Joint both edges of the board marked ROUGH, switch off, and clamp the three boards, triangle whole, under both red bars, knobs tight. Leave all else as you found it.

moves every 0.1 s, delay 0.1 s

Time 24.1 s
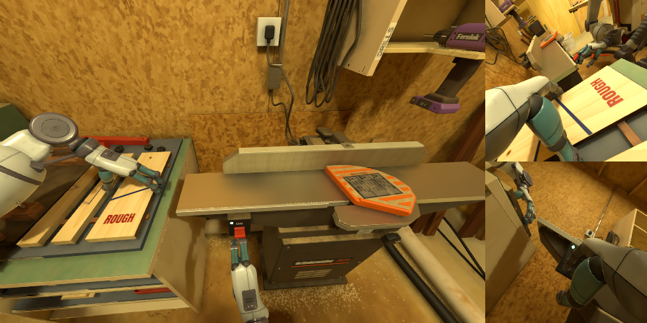C540 R499643301486550586492413549049t521522653i530593655m506591654e624635228 L410608338500600500400500491119t521521648i530363649m506363651e343580240 E500540

Lt500495503m500501500
Rm499506501 Lt500495502m500500499
Lt500494502
Lt500494502
Rm500506500 Lt500497501
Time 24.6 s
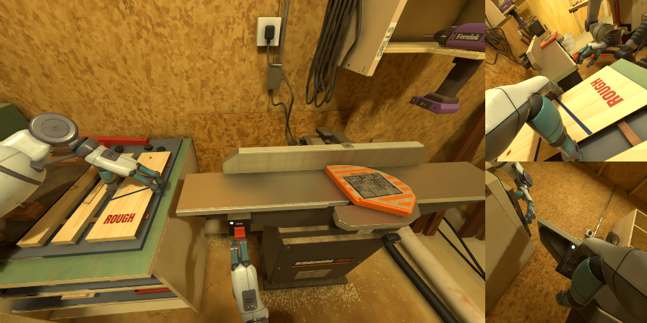C540 R499643301486550586492413549050t521522653i530593655m506592655e624635228 L410608338500600500400500491119t521513652i530363649m506364651e343580240 E500540

Lm500499500
Lt500498500i500503501m500501500
Lt500484503i500511503m500506501
Rm500506501 Lt501470504i499520505m500511501
Rm499507501 Lt501466504i499522506m500513502
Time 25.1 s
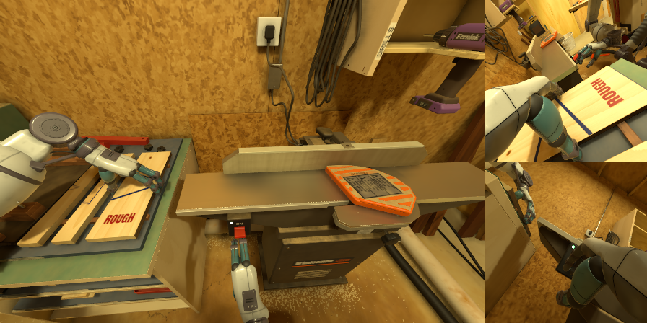C540 R499644301486549586492413549050t521522653i530593655m506592654e624635228 L410608338500600500400500491119t522508653i530366650m506366651e343580240 E500540

Li499521505
R500498501
hold
Rm500506500
hold
